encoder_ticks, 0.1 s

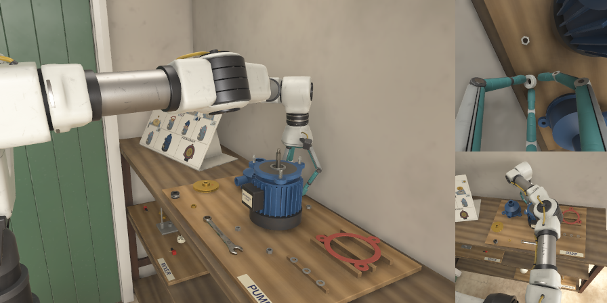R joints 97 -2 -108 47 102 -77 -85, 754 35 26, 5 -1 -100, -68 73 -4, 25, tips 0 -17 198, 19 10 199, -15 10 198. Torso joints 301. Camera 176 -742 460, 40 86 -31, 91 -42 1
3153,2020,818,2583,3207,1174,1080,25,0,-17,198,19,10,199,-15,10,198,301

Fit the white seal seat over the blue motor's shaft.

3152,2021,817,2585,3207,1174,1080,38,0,-28,200,22,12,200,-21,13,199,301
